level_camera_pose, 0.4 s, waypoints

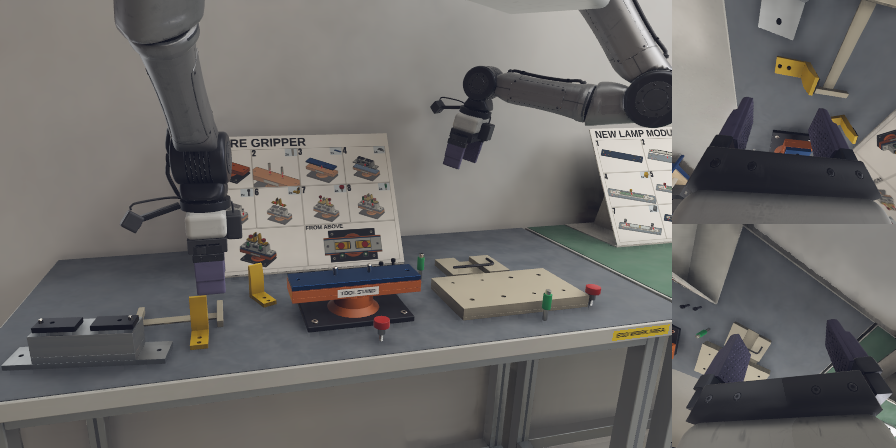R 290 183 1157, -18 97 13, 58 0 82, 94. L -183 282 690, 1 100 0, -21 0 98, 70. Base. Camera 392, 0 28 96, 100 0 0
R573546539482597513558500582094 L454570422501600500479500598070 B500500500

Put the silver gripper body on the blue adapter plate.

L415574412500600500491500600070
